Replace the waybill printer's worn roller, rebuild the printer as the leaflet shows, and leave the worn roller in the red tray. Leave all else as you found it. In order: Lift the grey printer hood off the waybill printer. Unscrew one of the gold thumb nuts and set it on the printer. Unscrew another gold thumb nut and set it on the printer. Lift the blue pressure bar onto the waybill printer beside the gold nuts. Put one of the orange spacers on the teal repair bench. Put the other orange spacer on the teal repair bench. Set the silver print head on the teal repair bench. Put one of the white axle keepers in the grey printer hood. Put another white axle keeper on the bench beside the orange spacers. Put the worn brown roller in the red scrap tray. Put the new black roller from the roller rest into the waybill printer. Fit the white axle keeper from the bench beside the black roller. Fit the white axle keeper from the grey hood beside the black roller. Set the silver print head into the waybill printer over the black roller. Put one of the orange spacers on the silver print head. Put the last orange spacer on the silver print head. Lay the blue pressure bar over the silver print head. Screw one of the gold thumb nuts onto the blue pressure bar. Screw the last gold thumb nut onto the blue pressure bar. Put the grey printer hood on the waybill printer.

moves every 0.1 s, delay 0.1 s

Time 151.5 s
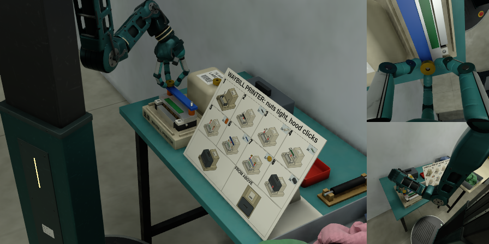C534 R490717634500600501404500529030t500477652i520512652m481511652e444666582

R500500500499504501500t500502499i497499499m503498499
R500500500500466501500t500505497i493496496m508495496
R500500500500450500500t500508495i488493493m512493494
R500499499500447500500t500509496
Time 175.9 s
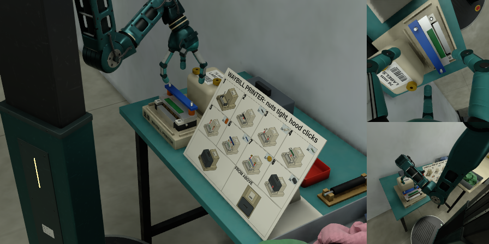C534 R500703620499600500414499551101t500437653i549528653m451528653e445666581

R500516499t500508499i490494498m510494498e499517499
R500522499t500509500i490494494m510494494e499521499
R500526500t500509500i490494489m510494489e499521499
R500524501t500510500i489494486m511494486e499521499
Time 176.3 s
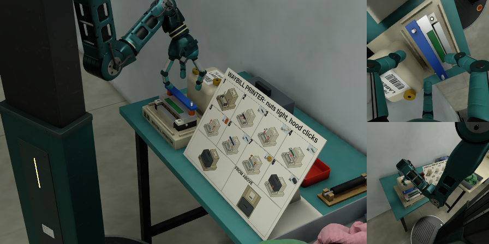C534 R500711620499600500414499551074t500447652i536521649m464521649e445672581

R500520501t500512494i495497492m505497492e500521500
R500517500t500512489i497498494m503498494e500521500
R500512500t500511487i498499498m502499498e501519501
R500505500t500509493m502499498
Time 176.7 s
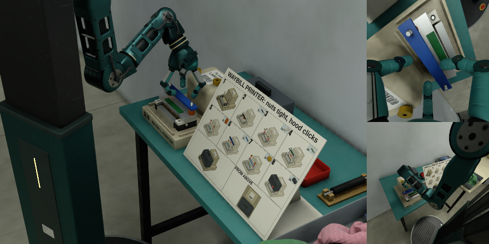C534 R500720620499600500414499551051t500462645i528516637m472516637e445681581

Rt500504502i495497498m505497498
Rt500497503i499500500m501500500
Rt500500496
Rt500502494i501501500m499500500
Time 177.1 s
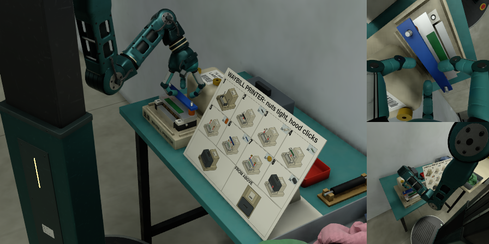C534 R500720620499600500414499551043t500467643i525514636m475514636e445683581

R500502500t500503497i497498498m504498498
R500505500t500502498i501500500m499500500
R500509500500500499500t500501499i497499499m502499499
R500510500t500502499i501500501m499500501
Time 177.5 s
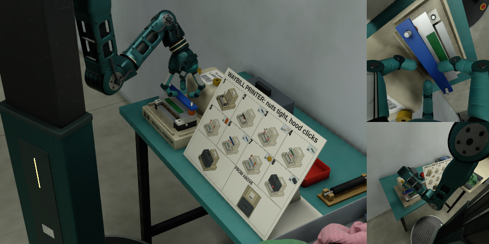C534 R500722620499600500414499551042t500469637i525514636m476514635e445683581

R500509500t500506500i495497501m505497501
R500505500500499500500t500511500i497498501m503498501
R500501500t500505499i496498500m504498500
Rt500503500i501501500m504497500
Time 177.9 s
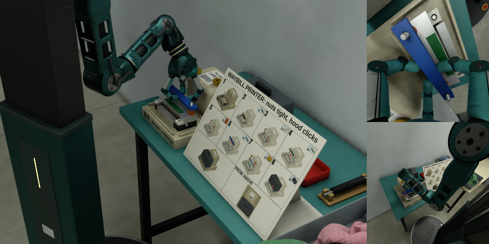C534 R500725620500600500414500551034t500475637i523513637m478513637e444683580

Rt500497500
Rt500501498i495497497m503498498
Rt500504497i491495496m505497496
Rt500505497i490494495m506497495
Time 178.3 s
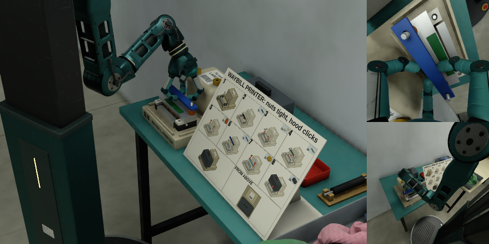C534 R500725620500600500414500551031t500477636i523513636m481511636e444683580

Ri492495496
Rt500502499m505497497
hold
R500498500i491495496
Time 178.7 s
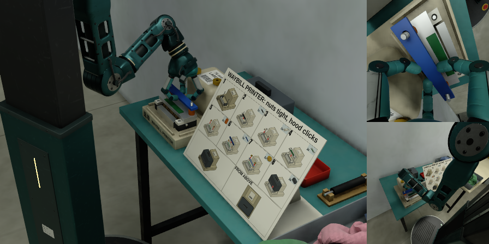C534 R500725620500600500414500551029t500479635i522513636m482510635e444683580

R500493500
R500487500m504498498
R500480501i491495495
R504474504
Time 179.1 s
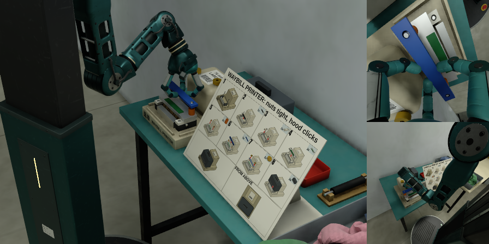C534 R500721620500600500414500551028t500479635i522513637m482510635e444683580

R516472510499498500500i492495496
R527474517499495500500
R536480523499494501500
R541487526499494501500
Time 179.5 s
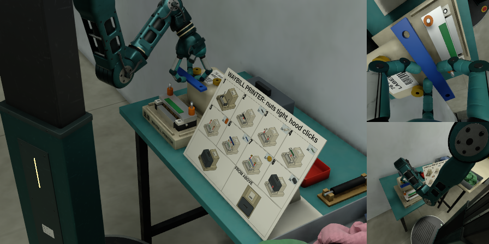C534 R508709626500600499411501546029t500479635i522513637m482510635e452682588

R543494527499493500500i492495495m505497497
R541501525500493499500t500503498i490495494m506497496
R533511521500495499500t500504498i489494494m507496496
R523517515500496500500
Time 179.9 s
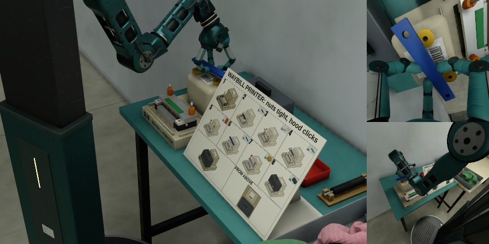C534 R527708637499600498407500538028t500479635i522513636m482510634e466676601

R512516508t500504498i489494494m507496496
R503512503
R499506500t500500499i493496496m502499498
Rt500495501i499499499m496502501
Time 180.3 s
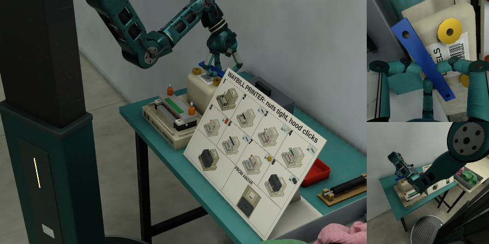C534 R531714640499600498406500535027t500479635i522513636m483510634e469674603

Rt500493502i502501500m493504502
Rt500493502i503502500m493504502
Rt500495502i503502501m494504502
R500502500t500496501m495503502
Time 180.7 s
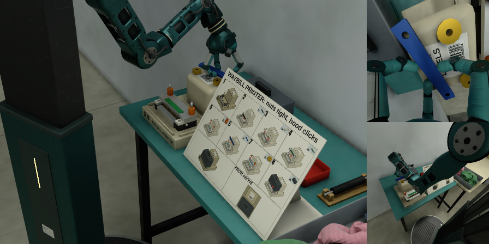C534 R531714640500600498406500535037t500473636i524514636m477513635e469674603

Rt500497501i500500501
R500502500500500500500m496502502
Rt500498501
Rt500499501
Rm498501502
Rt500500501
hold
Rm498501502
R500501500t500501500
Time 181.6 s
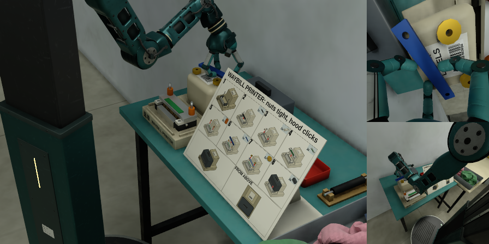C534 R531714640500600498406501535042t500470637i524514637m475515636e469674603

R500497500
R499489500t500501500m499501502
R498476498m501500501
R493471491500501500500t500504500i497498500m502499499
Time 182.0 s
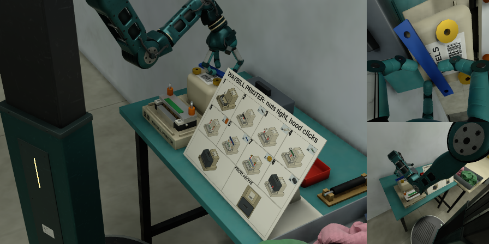C534 R531710639500600498406500535042t500471637i525514637m473516638e469674603

R484480476500502500500t500504500
R476492464500502500500m502499499
R473503459500503500500t500499499i499499499m502499499
R474511460500503500500t500501498i496498497m506497497
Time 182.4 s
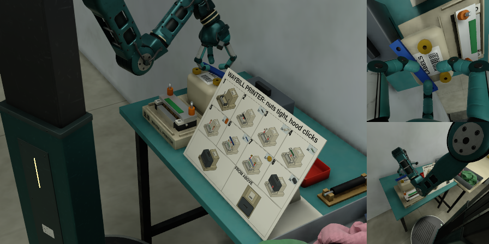C534 R523703628501600499407501538036t500475637i522513637m475514637e465677599

R475516462500503501500t500501500i499500500m503498500
R475521464500503501500t500501500i497498499m503498499
R478527467500502500500t500499501i501501501m499500501
R481531472500502500500t500500501m500500501
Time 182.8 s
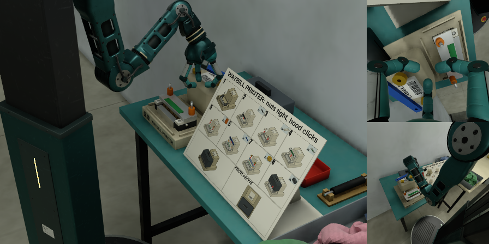C534 R512711612500600500409500542031t500475636i520511636m479512636e451682585

R486534479m500500501
R492532488t500501500
R497523495
R499514499
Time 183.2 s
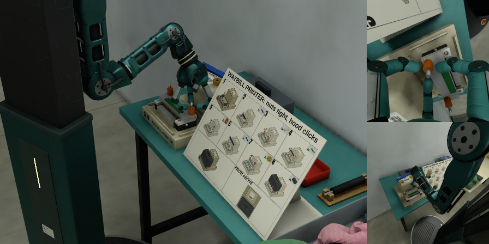C534 R507725604500600500410500543032t500475637i521512636m479512637e439683575

R500506500
hold
R500500500
hold
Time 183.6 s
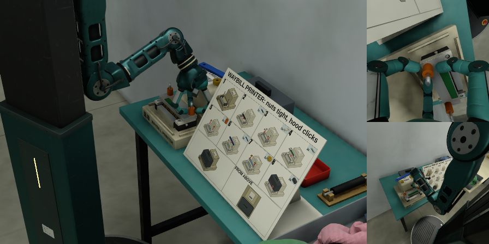C534 R507727604500600500410500543032t500476637i521512636m479512637e438683574

Rt500504500i497498501m504498500
R500501501t500510500i492495501m509495500
R500502501t500512500i490494500m511494500
Rt500500499i498499498m502499498
Rt500501497i496498496m504498496
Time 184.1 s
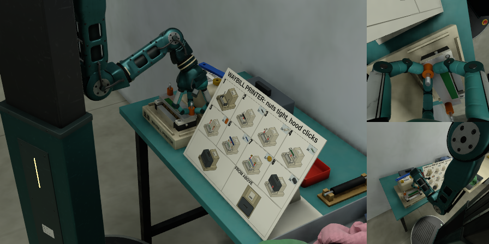C534 R507728604500600500410500543020t500482637i516509637m484509637e438683574

Rt500503496i493496494m507496494
Rt500506497i492495495m508495495
Rt500504498
hold
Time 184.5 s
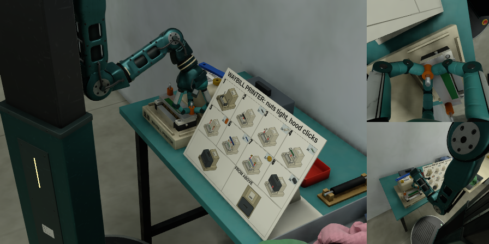C534 R507728604500600500410500543015t500484635i514508635m487508635e438683574

hold
R500494500
R500487499
R500481499
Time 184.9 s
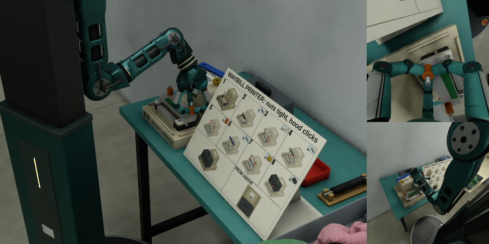C534 R507727604500600500410500543015t500484635i514508635m487508635e438683574

R500476500
R499473501
R496473503500499500500
R485477513500495500500
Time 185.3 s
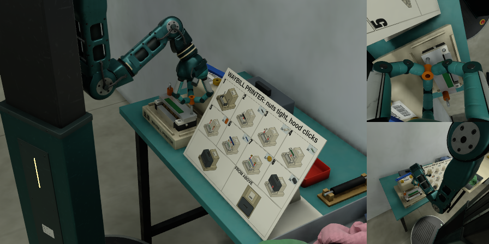C534 R507718604500600500410500543015t500484635i514508635m487508635e440683576

R473484523500492500500
R465497529500490501500
R461509532500488501500
R461518532500488501500
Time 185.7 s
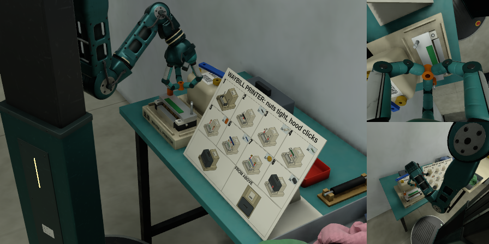C534 R496710613501600500406501533015t500484635i514508635m487508635e440683575

R463523531500488501500
R464526531500489501500
R464528530501489501500
R465530529501489501500
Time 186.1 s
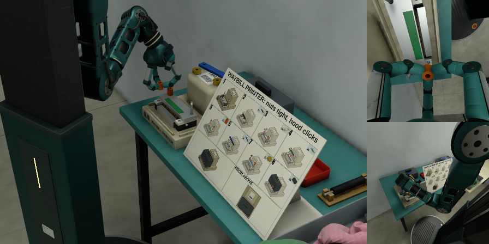C534 R480719626501600499401501516015t500484635i514508635m487508635e440683572

R466533528501490501500
R469536526501490501500
R473538523501491501500
R479539518501494501500
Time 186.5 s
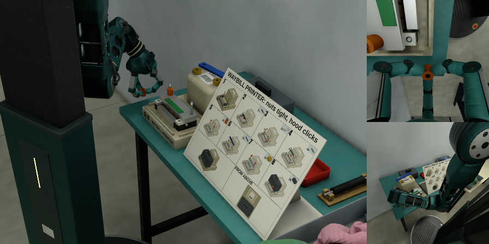C534 R467731637501600499400501502015t500484635i514508635m487508635e441683574

R486537512501496501500
R493528507
R497517502500499500500t500503499i495497497m506497497
Rt500501500i498499499m502499499
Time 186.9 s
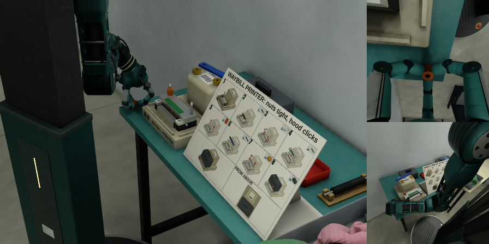C534 R459748645500600500400500493015t500484635i514508635m487508635e441683578

R500502500t500499500i501500500m499500500
Rt500498500i501501500m499501500
Rt500498500i502501500m498501500
Rt500497500i502501500m498501500
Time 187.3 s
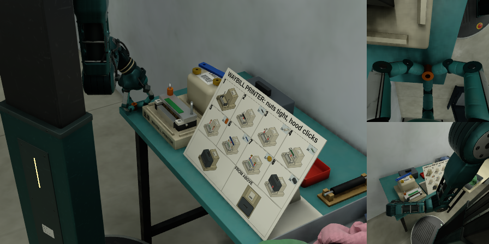C534 R459750645500600500400500492017t500483635i514508635m486508635e441683578

Rt500497500i503502500m497502500
Rm497502500
Rt500498501i502501501
Ri502501501m498501501
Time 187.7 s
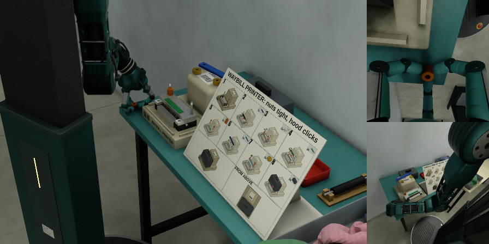C534 R459750645500600499400500492024t500480635i517510635m483510636e441683578

hold
hold
Rt500499500
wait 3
R500493500t500498500i502501500m498501500
R501485500
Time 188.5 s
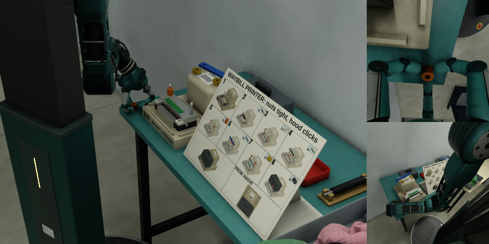C534 R459750644500600499400500492028t500478636i519511636m481511636e441683578

R506473498500502500500
R511463496500504500500
R519457494500506500500
R526456491500509500500
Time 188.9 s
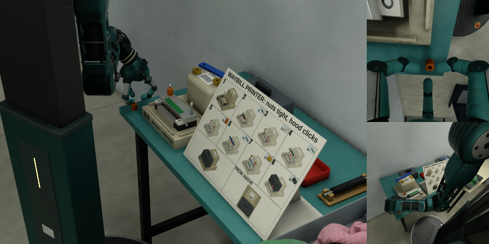C534 R461739644500600500400500495032t500476636i521512636m479512636e441683577

R533460489500511500500
R538465488499512500500
R543472487499514500500
R543483487499515499500
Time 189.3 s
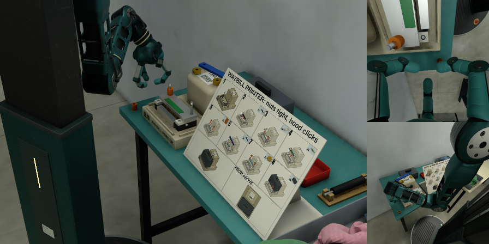C534 R472723640500600500400500509032t500476636i521512636m479512636e442683580

R534506490499512499500
R521526493500507499500
R510528497500503499500
R503519499
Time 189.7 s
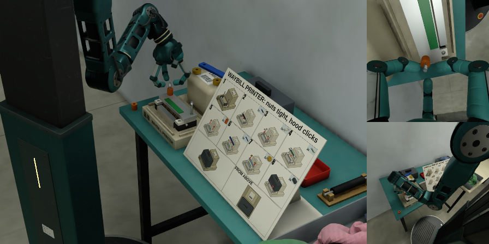C534 R488720635500600500404500527032t500476636i521512636m479512636e444683583

R500509500
hold
hold
hold
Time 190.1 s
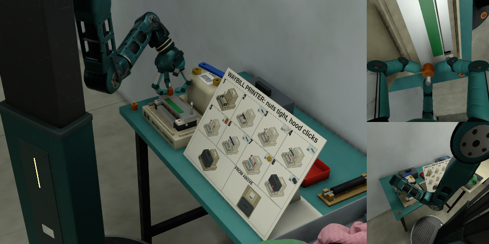C534 R490727634500600500404500528032t500476636i521512636m479512636e444683582

R500502500t500506500i495497500m505497500
R500503500t500512500i491495500m510494500
Rt500512500i490494500m510494500
Rt500500499i498499499m502499499
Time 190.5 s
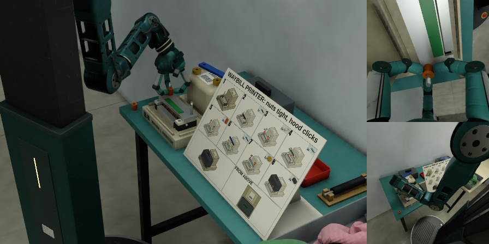C534 R490728634501600500404501528018t500484636i516509637m485509637e444683582

Rt500500498i496498496m503498496
Rt500503496i493496493m507496493
hold
hold
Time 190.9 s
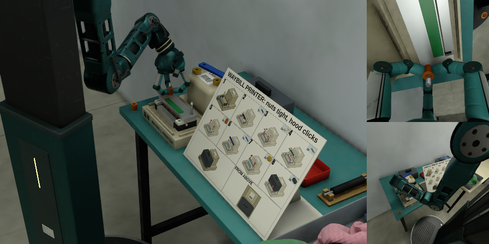C534 R490728634500600500404501528015t500485635i514508635m486508635e444683582

hold
R500495500
R499488500
R500482500
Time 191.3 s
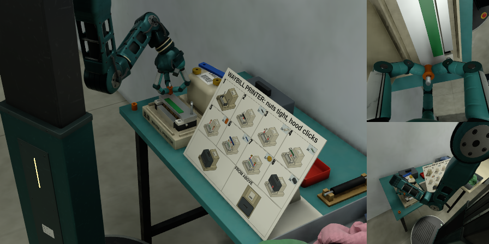C534 R490726634500600500404501528015t500485634i514508635m486508635e444683582

R500478500
R500475500
R499476504
R498483516500496500500
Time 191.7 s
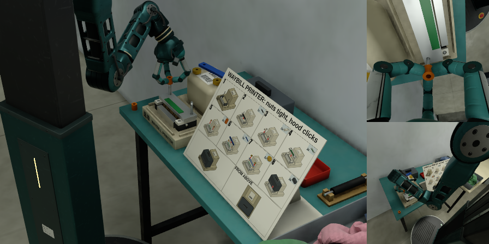C534 R490717634501600500404501528015t500485635i514508635m486508635e445683584

R496493530500491501500
R496509538499489501500
R495523539500489500500
R495533535500490500500
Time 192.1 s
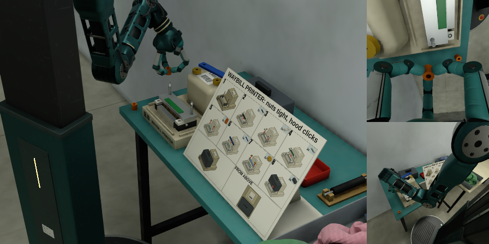C534 R488717648500600499401500516015t500485635i514508635m486508635e448682592

R496539530501491500500i493497496
R497544522501493500500
R499546514501496500500
R500544506
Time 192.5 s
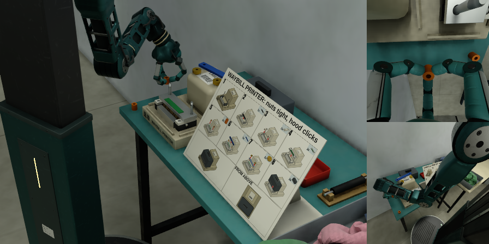C534 R487734659500600498400500504015t500485634i514508635m486508635e448680598

R500539501i493497496m507497496
R500528499i493497496m507497496
R500516499t500502499i495498497m505498497
R500507500t500501500i498499499m502499499
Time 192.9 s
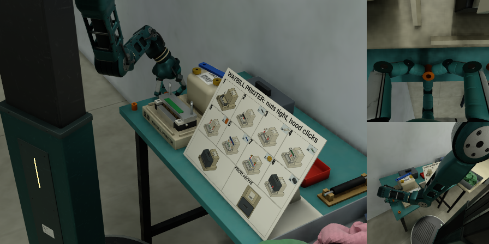C534 R487749660500600499400500503015t500485635i514508635m486508635e449680599

R500502500t500499500i501500500m499500500
Rt500499500i501501500m499501500
Rt500498500i502501500m498501500
Rt500497500i502501500m498501500
Rt500496500i503502500m497502500
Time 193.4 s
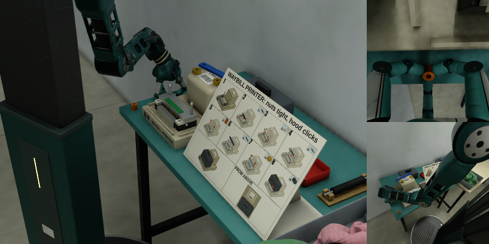C534 R487750660500600500400500503018t500483635i516509635m485509635e449680599

hold
Rt500498501i502501501m498501501
R500500500t500498501m498501501
hold
Rt500499501
hold
